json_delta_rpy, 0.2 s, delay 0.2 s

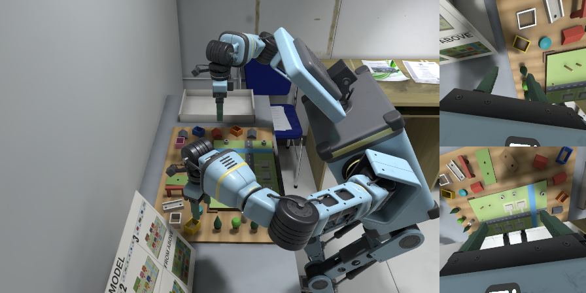R 514 -97 291, 0 0 -100, 0 -100 0, 110. L 561 249 150, -1 0 -100, -41 -91 0, 59. Base. Camera 473 1008 952, 3 -80 -60, -100 -3 -1

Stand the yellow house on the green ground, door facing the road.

{"left": {"position": {"x": 9.2, "y": -8.4, "z": -26.1}, "rotation": {"roll": -0.3, "pitch": 0.1, "yaw": -2.0}}}
